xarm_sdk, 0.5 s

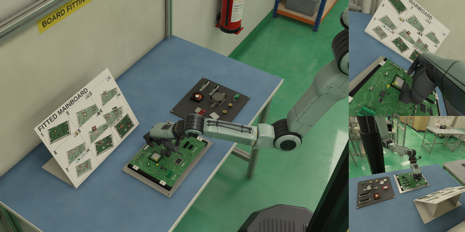R 692 17 54, 12 0 -99, 90 -42 11, 19, tips 22 30 129, 23 83 131, 8 53 89, -13 48 79. Camera 454 1084 1387, 11 -69 -72, -99 -16 1
arm.set_servo_cartesian([692.0, 16.6, 54.0, 173.7, -3.2, 65.2])
arm.set_gripper_position(138)
arm.move_thumb(22.4, 30.0, 129.2)
arm.move_index(22.6, 82.9, 130.8)
arm.move_middle(8.0, 52.6, 89.3)
arm.move_ring(-13.4, 48.4, 79.3)

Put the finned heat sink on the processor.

arm.set_servo_cartesian([690.1, 12.1, 55.7, 173.2, -3.7, 65.3])
arm.set_gripper_position(136)
arm.move_thumb(22.3, 30.3, 129.1)
arm.move_index(22.4, 82.8, 130.8)
arm.move_middle(8.0, 52.6, 89.6)
arm.move_ring(-13.4, 48.5, 78.8)
